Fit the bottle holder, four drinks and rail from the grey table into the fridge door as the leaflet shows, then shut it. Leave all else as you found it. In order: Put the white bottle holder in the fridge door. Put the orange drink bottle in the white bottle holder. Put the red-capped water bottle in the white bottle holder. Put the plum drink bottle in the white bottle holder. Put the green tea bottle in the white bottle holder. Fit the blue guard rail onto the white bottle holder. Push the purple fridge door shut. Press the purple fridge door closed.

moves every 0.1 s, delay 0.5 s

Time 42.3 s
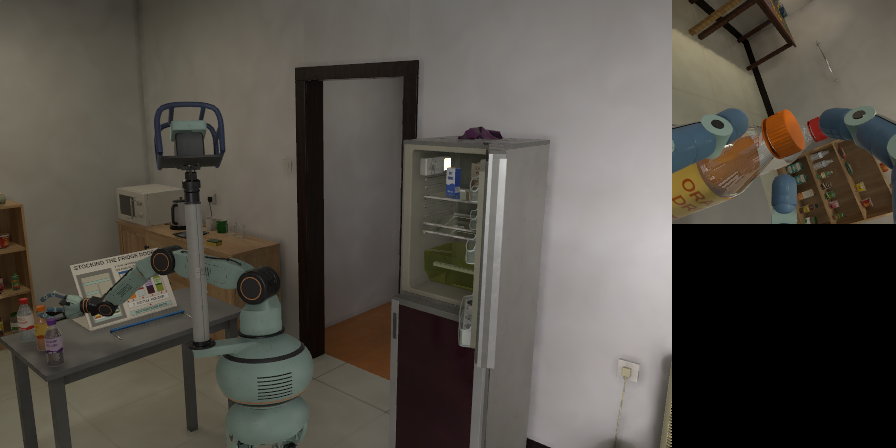C513 R211697768400507502498450587052t500466647i529517647m471517647e343643748

hold
R500501499t500505500i495497500m505497500
Rt500505500i495497500m505497500
Rt500505500i495497500m505497500
Rt500505500i495497500m505497500
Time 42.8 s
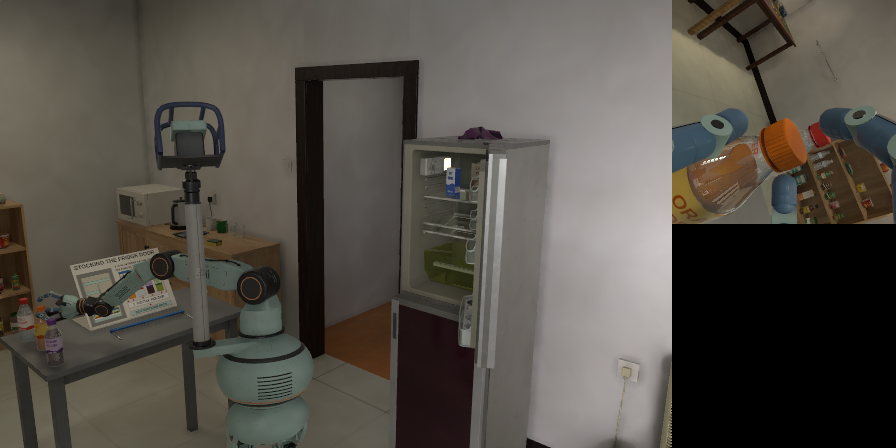C513 R209697768400507502498450587052t500466647i529517647m471517647e342646748

Rt500505500i495497500m505497500
Rt500505500i495497499m506497499
Rt500505500i495497499m503498499
Rt500500499i495497500m501499499
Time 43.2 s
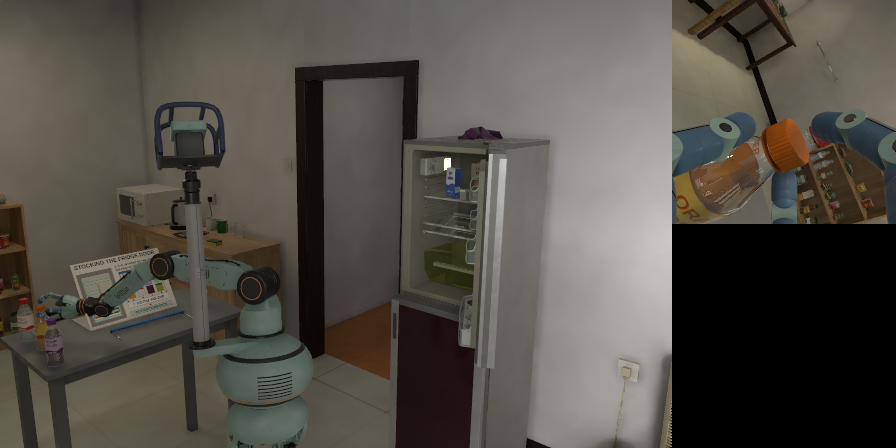C513 R209697768400507502498450587040t500472647i524514647m476514647e342646748

Rt500499499i496498500
Ri496498500
Rt500509497i491495495m511493495
Rt500517494i483490489m521488489
